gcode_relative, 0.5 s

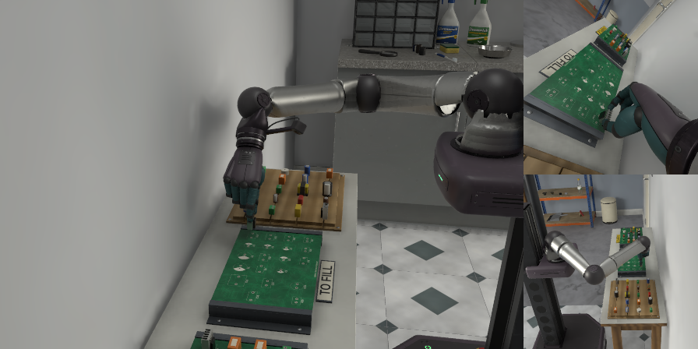R 538 121 66, 0 3 -100, 1 100 3, 10, tips 15 30 124, 15 66 125, 7 45 63, -10 43 56, -22 42 51. Base. Camera 347 1111 586, 15 -91 -39, -99 -17 -1

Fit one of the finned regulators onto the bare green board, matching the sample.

G91 G1 X0.1 Y-1.0 Z-13.9 A0.6 B0.4 C0.0 S0.0
